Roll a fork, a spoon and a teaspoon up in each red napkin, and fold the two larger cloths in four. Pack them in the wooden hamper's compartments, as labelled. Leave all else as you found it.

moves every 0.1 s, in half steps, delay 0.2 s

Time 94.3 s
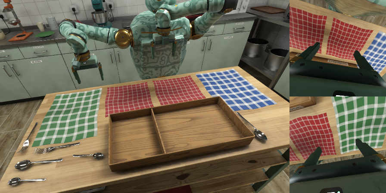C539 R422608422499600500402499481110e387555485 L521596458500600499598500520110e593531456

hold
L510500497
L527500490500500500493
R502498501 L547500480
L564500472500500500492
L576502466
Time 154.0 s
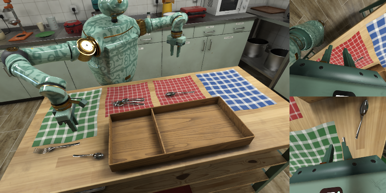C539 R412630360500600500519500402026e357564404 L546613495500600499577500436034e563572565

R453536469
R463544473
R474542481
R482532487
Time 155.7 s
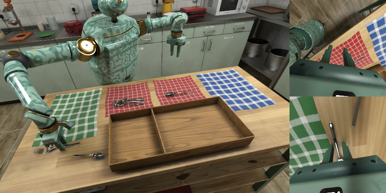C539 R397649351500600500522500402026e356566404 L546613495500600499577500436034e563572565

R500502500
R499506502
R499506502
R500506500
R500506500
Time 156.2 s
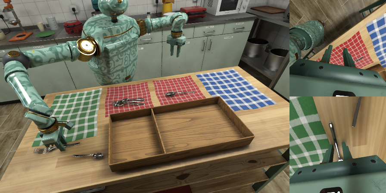C539 R397649351500600500522500402026e356567404 L546613495500600499577500436034e563572565

R497506500
R500500500
R500498500
hold
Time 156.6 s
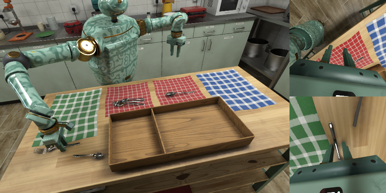C539 R397650351501600500522500402026e356567404 L546613496500600499577499436034e563572565

hold
R499500502
hold
R499500502500500500473
hold
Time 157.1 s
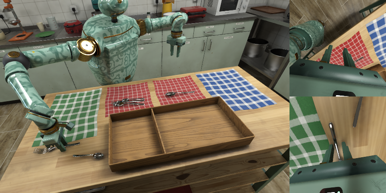C539 R397650351500600500522500402026e356567404 L546613495500600499577500436034e563572565

hold
R498498499
hold
hold
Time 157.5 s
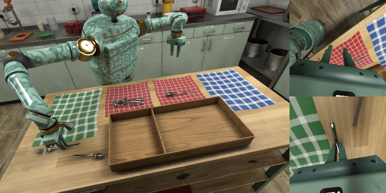C539 R397650351500600500521500402008e356567404 L546613495500600499577500436034e563572565

R500496500
R502482501
R502464501
R505450504
R508444506502502501500
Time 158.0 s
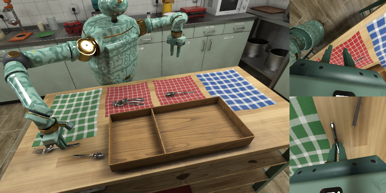C539 R397649350500600500522500402008e356566404 L546613495500600499577500436034e563572565

R517450510
R528460515
R541466522
R552468530
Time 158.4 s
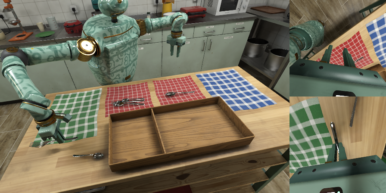C539 R400638352500600500520500402008e355563406 L546613495500600499577499436034e563572565

R564472538
R573474543
R579476547e518528476
R586480552
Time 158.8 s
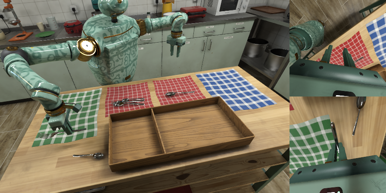C539 R411631358500600500520500402008e357563404 L546613495500600500577500436034e563572565

R589482554
R589486554502502501500
R587490553
R586492552
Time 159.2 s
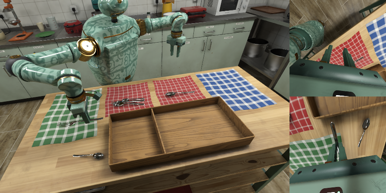C539 R430626369500600500521500402008e363571397 L546613495500600500577499436034e563572565

R585492549
R582496547
R576498545e578512475
R574498544e572496478
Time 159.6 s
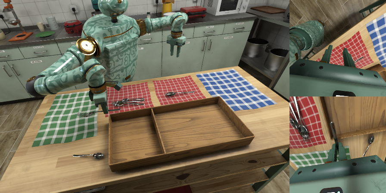C539 R449624380500600500520500402008e380591388 L546613495500600500577499436034e563572565

R576500542e576494483
R576500542501502498500e578492487
R577500543e580492491
R577502543
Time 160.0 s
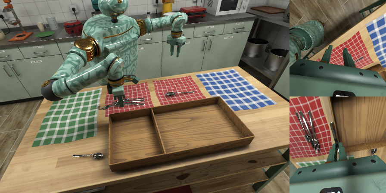C539 R466624390499600500520500402008e398592383 L546613495500600500577499436034e563571565

R577502543
R577502543500502500500
R578504542
R580504543
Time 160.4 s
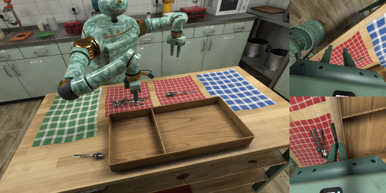C539 R484625399500600500519500402008e417591382 L546613495500600500577499436034e563572565

R577504543e583510525
R577504543e579514530
R576506542
R577508541
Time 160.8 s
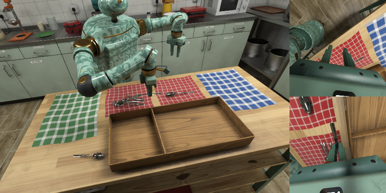C539 R501625409499600500518500402008e436591386 L546613495500600500577499436034e563572565

R574508541501502498500
R574506541
R572508540e566512552
R570510540e562514557
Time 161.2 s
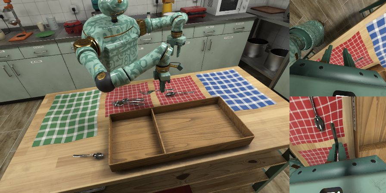C539 R518627418499600500518500402008e453592394 L546613495500600500577500436034e563572565

R568512539e557510558
R566512538e554506561
R564518538
R560526536
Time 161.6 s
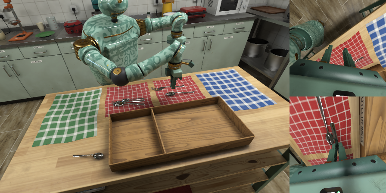C539 R534629427499600500517500402008e467593407 L546613495500600500577499436034e563572565

R553540533
R543548529
R532544521
R522532514
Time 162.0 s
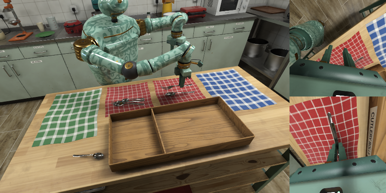C539 R547634435499600500517500402008e478594422 L546613495500600499577499436034e563572565

R511518505501502498500
R502506501
hold
hold
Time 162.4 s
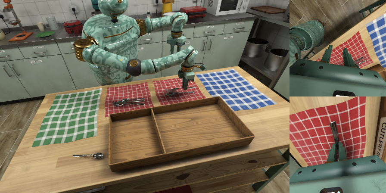C539 R552641438500600500517500401008e481595430 L546613495500600499577499436034e563572565

R500514500
R500524500500498500500
R497516500
R497504500
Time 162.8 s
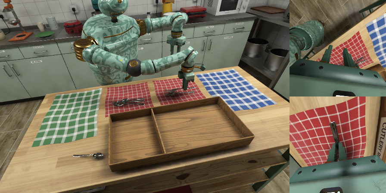C539 R553643438500600500516500401008e481596430 L546613495500600499577499436034e563572565

hold
hold
hold
R500500500
R500502500
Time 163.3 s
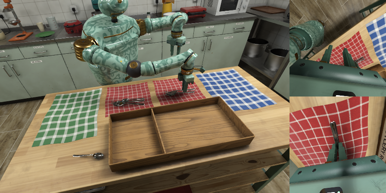C539 R552645438500600500517500402008e481597430 L546613495500600499577500436034e563572565

R499504502
R497506500
R498504499
R500504500
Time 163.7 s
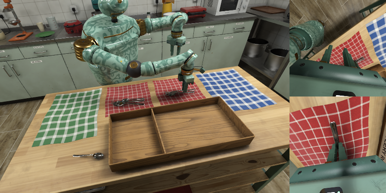C539 R552646439500600500517500402008e481597430 L546613495500600499577500436034e563572565

R499504502500502500500
R499504502
R500504500
R499504502
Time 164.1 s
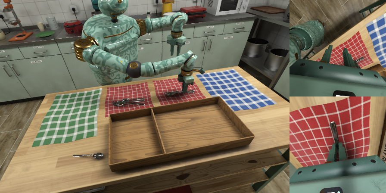C539 R552647438500600500517500401008e481598430 L546613495500600499577500436034e563572565

R499498502
hold
hold
hold
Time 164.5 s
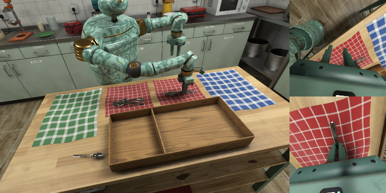C539 R552648438500600500517500401008e481598430 L546613495500600499577500436034e563572565

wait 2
R498498499500500500512
R498496499
R499496502
hold
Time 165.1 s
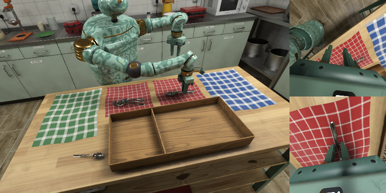C539 R552648438500600500517500401020e481598430 L546613495500600499577500436034e563572565

hold
hold
R498482499
R498462499500500500503
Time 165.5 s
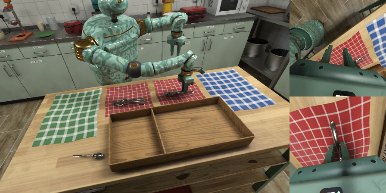C539 R552647438500600500517500401020e481598430 L546613495500600499577500436034e563572565

R494448498
R488442496
R474442484
R458446472500502500503
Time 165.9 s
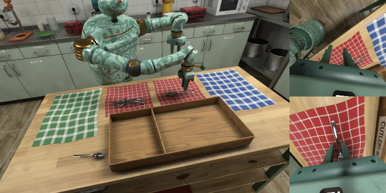C539 R552639438500600500517500401023e481595429 L546613495500600499577500436034e563572565

R437454457
R424460445502504501500
R418470439502504501500
R417480440500504503500
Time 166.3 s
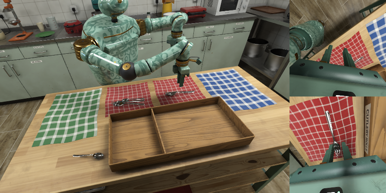C539 R541628431501600500515500401026e475593417 L546613495500600499577500436034e563572565

R421490443500504503500
R425496446500504503503
R427500445500504503500e431506453
R426500442500504500500
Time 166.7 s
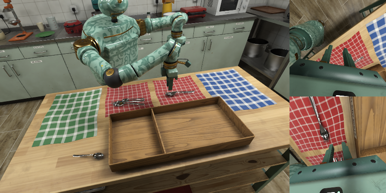C539 R524624418501600500512500401026e460590399 L546613495500600499577500436034e563572565

R426502442500506500500
R424502441500506503500
R423500439500504503500e421502470
R423500439502504501500e419506476
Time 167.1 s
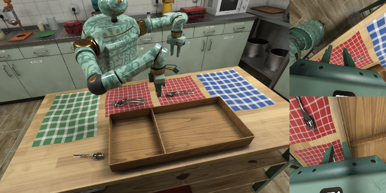C539 R508624405501600500509500400029e443591389 L546613495500600499577500436034e563572565

R423502439500504500500e418504480
R424502438499504502500e420502484
R424500438499506502500e424500489
R424500438e423500494
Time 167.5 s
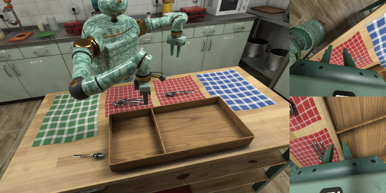C539 R492624392501600500506500400029e425592383 L546613495500600499577500436034e563572565

R424500438500504500500e427498499
R426502439500506500500e429498503
R427502440e432494505
R429502441499504502500e438496507
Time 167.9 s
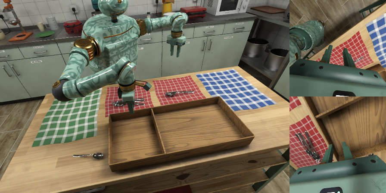C539 R475625378501600500502500400029e408592382 L546613495500600499577499436034e563572565

R429502441499506502500e444496509
R429502444500506500503
R433500446500504500500
R434502448500504500500
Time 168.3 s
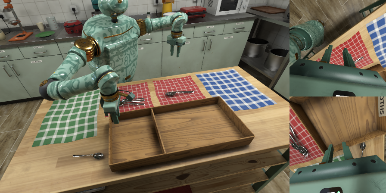C539 R459625365501600500498500400029e394592383 L546613495500600499577500436034e563572565

R436502449500504500500
R439502451499504502500
R441504455499506502500
R443506459
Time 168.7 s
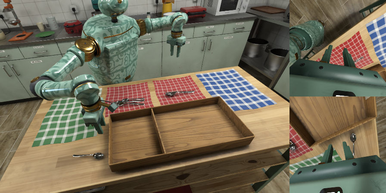C539 R445626353501600501495501400032e384589386 L546613495500600499577500436034e563572565

R446518461498504499500
R450536464498506499500
R456554468
R464562474500504500500
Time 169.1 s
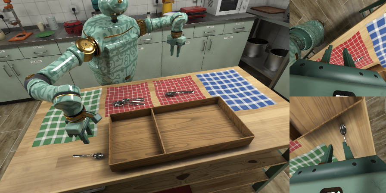C539 R433629344501600500491500400032e377587388 L546613495500600499577499436034e563572565

R474552481
R481536486
R490518493
hold
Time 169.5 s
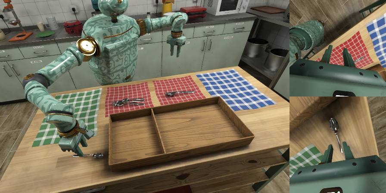C539 R425641339501600501489501401032e374588390 L546613495500600499577500436034e563572565

hold
R499498502
R499500502
R499510502
R499520502497498500500
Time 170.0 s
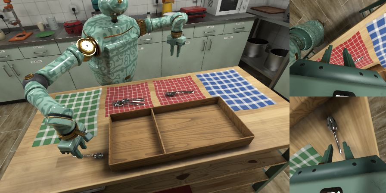C539 R425643338500600501489501401032e374588390 L546613495500600499577500436034e563572565

R499524502497496500500
R500520503500494500500
R500512500
hold
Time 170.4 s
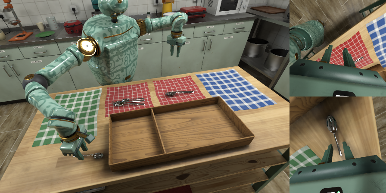C539 R425647338500600500491500400032e374588390 L546613495500600499577500436034e563572565

R499500502
hold
hold
R500502500
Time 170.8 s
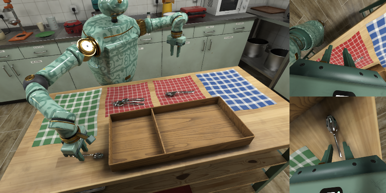C539 R424648338500600500492500400032e374589390 L546613495500600499577500436034e563572565

R500504500
R500506503
R500506503
R500506500499500502500
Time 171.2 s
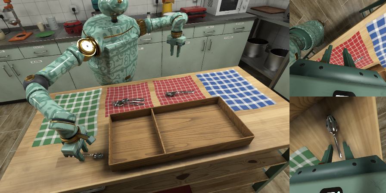C539 R425649338500600500492500400032e374589390 L546613495500600499577500436034e563572565

R500506500
R500506500
R499506502
R499498502
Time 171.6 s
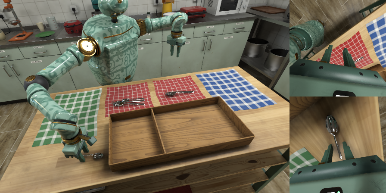C539 R425651338500600499492499400032e374590390 L546613495500600499577500436034e563572565

hold
hold
hold
hold
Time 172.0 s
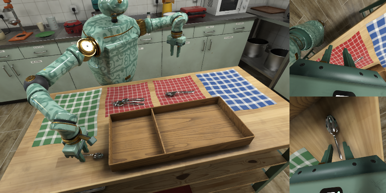C539 R425651339500600499492499400032e374590390 L546613495500600499577500436034e563572565

R500500500
R500500500500500500468
hold
hold
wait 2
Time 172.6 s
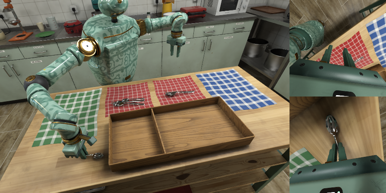C539 R425651339499600499492499400006e374590390 L546613495500600499577499436034e563572565

hold
R499482502
R499462502
R499446502501500498500
R499436504
R508434513501498498500
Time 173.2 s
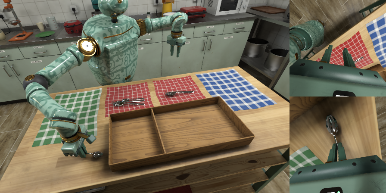C539 R425647339499600499492499400006e374588390 L546613495500600499577500436034e563572565

R521438525500496500500
R541442542502496501500
R558448557502496501500
R564462561502496501500
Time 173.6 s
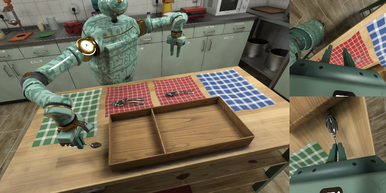C539 R427633341500600499494500400006e373585390 L546613495500600499577500436034e563572565

R566478562501496498500
R564490561501496498500
R561496559503494500500
R562498557502494501500
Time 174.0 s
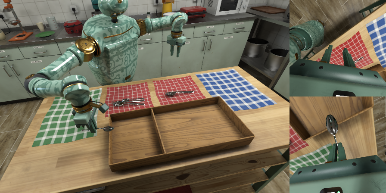C539 R440624354500600500497500400006e379587388 L546613495500600500577500436034e563572565

R565500557500496500500
R567500558500496500500
R568500559501496498500
R571500559501496498500
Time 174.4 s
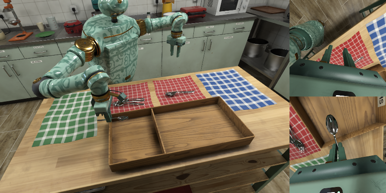C539 R455624367500600500500500400006e388590385 L546613495500600500577500436034e563572565

R571500559500496500500
R572500561500496500500
R572498561501494498500e576508498
R573498560501494498500e576502501
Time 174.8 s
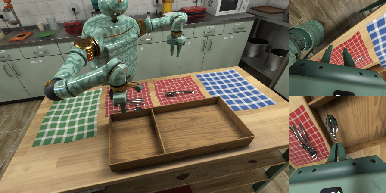C539 R470624379500600500503500400006e402592382 L546613495500600500577500436034e563572565

R574500558501496498500e575492502
R573500560500496500500
R571500559500496500500
R571500559501496498500
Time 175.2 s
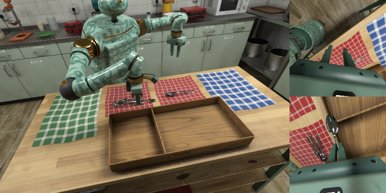C539 R487625393500600500507500400006e418591382 L546613495500600500577500436034e563572565

R571502559501496498500
R571502556500496497500e578506529
R569502555500496497500e574508534
R566502555501494498500e572506537
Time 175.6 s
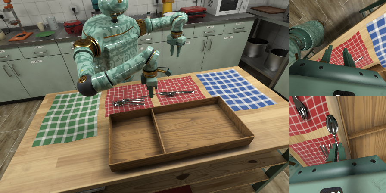C539 R503625406499600500510500401006e436590386 L546613495500600500577499436034e563572565

R565500554e570504540
R563502553500496500500
R561502552500496500500
R558502549500496497500
